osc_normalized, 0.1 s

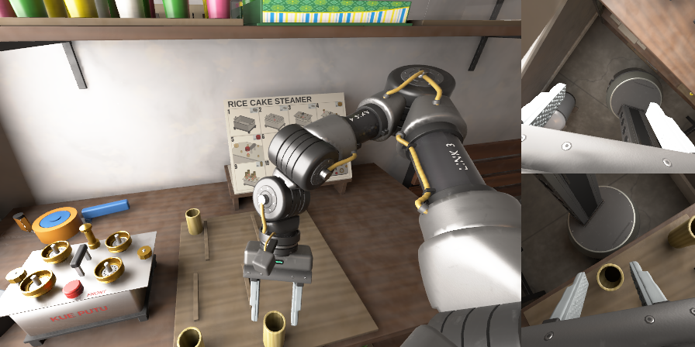R 301 -201 111, -33 28 -90, 65 76 0, 58. L 361 396 281, 0 0 -100, 10 -99 0, 110. Base. Head -34 32. Camera 124 -50 541, 70 -48 -52, -56 -83 0

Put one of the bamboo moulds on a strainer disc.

[0.000, 0.000, -0.038, 0.000, 0.000, 0.000, -0.05, 0.000, 0.000, 0.000, 0.000, 0.000, 0.000, -1.00, 0.000, 0.000, 0.000, 0.000, 0.000]
